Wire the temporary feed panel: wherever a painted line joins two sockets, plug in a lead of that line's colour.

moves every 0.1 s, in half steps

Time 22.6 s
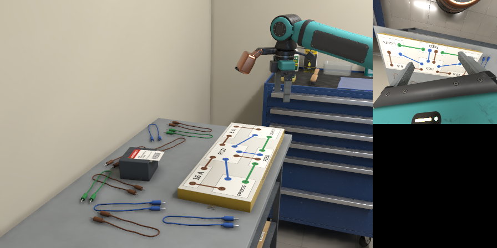C521 R583604590500600500504500400110

R503498499
B502496500
B509487500
B517475500
R497500501 B525464500
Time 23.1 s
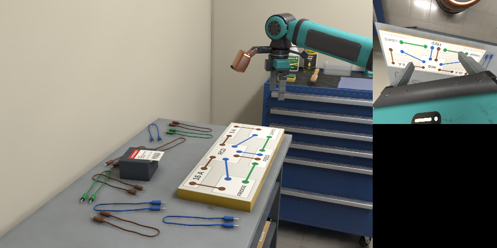C521 R578604596500600500504500400110

B530455500
B533451499
B533450499
R505496497 B531453500
B527460500
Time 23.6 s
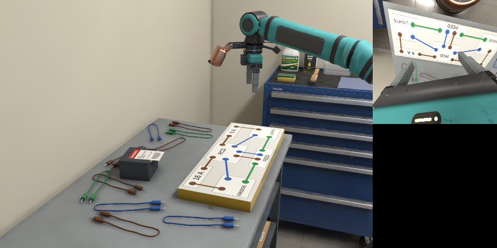C521 R561604619500600500504500400110

B520470500
B512482500
hold
hold
hold
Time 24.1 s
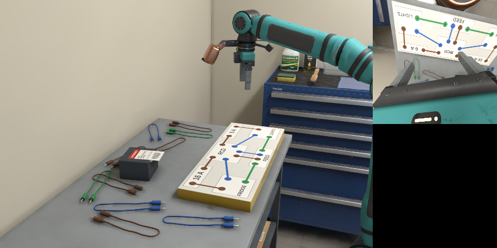C521 R556604627500600500504500400110

hold
hold
hold
hold
R494502498501506498497
R484510497501514498489
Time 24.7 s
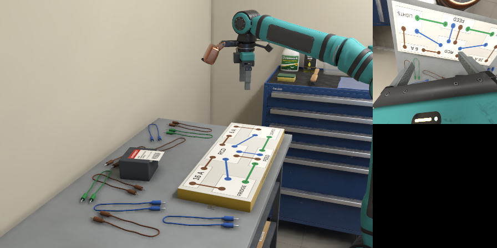C521 R555604627501600500503500400107

R467522498500528494500
R453532497499540491489
R436542496497554489500
R424550494496562486488
R418554494496568486500
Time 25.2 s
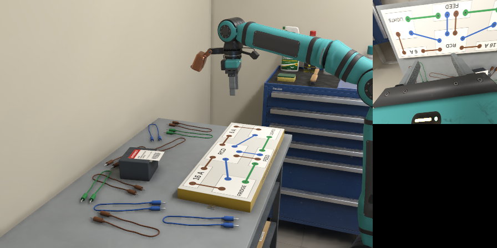C521 R544612627507600497472500404076

R415556495494568485489
R415554495492570487500
R415554495491570489489
R415554495489570490500
R415554495488568492489
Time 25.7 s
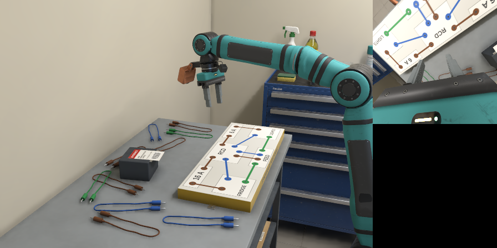C521 R525624626513598486427500431054

R415554495488568492500
R415556495485570493490
R413554495485570495500
R413552497484570497495
R410548498486570498500
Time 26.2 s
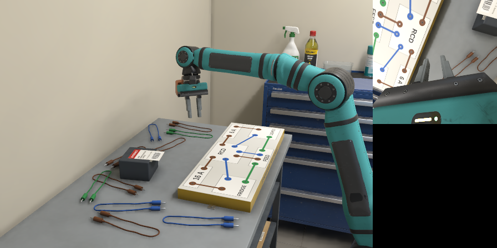C521 R506637626507595470403500477028

R408542497485570499500
R404536498485570501500
R402532497484568503500
R401530499484568505500
R404530498485566506500
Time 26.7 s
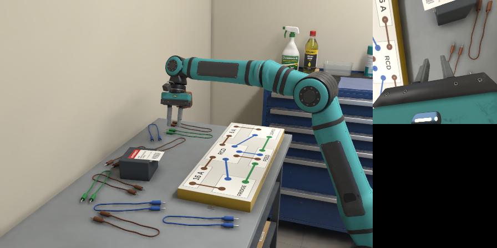C521 R485646625489591461404500528028

R416532500487560506500
R429536498490550505500
R452540499494536504500
R469540498496522505500
R488532498499512504500
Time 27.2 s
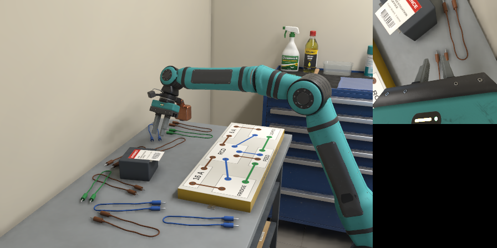C521 R471654625472588461419500559028

R496522499
R501512498
hold
hold
R503496499
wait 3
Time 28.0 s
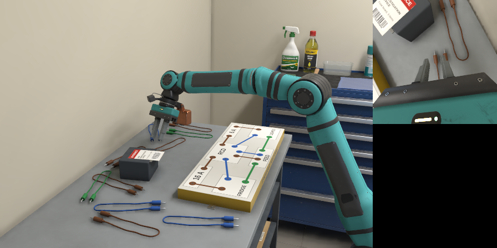C521 R470658625470587462421500561028

hold
hold
R503494497
hold
R503494497
hold
R503496497
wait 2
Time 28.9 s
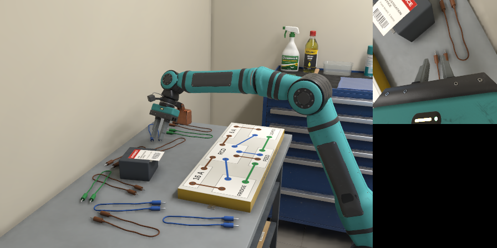C521 R470657625470587462421500561028

R503508499
R503522497497502501496
R503542497497504503500
R502556494497504503500
R502560494497504503500
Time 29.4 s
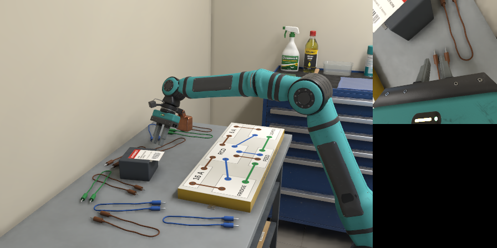C521 R470665625468586461422500562024

R501556496
R503540499
R503524499
R503510499
hold
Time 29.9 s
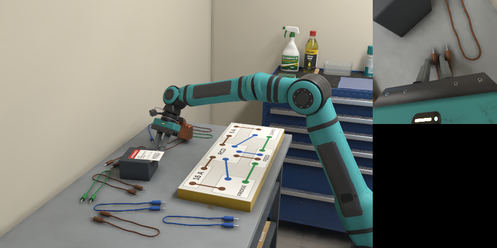C521 R470672625467586460422500563024

hold
R503498499500500500476
hold
hold
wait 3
R501480496
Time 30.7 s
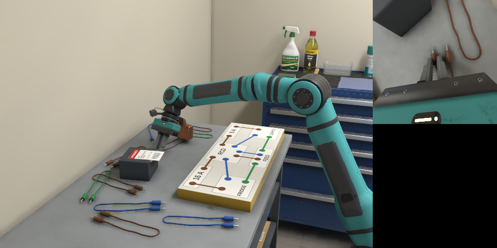C521 R470673625468586460422500563012

R499458496
R496420488507492498500
R492388480514484496500
R483358469521474494500
R474344462525468495500
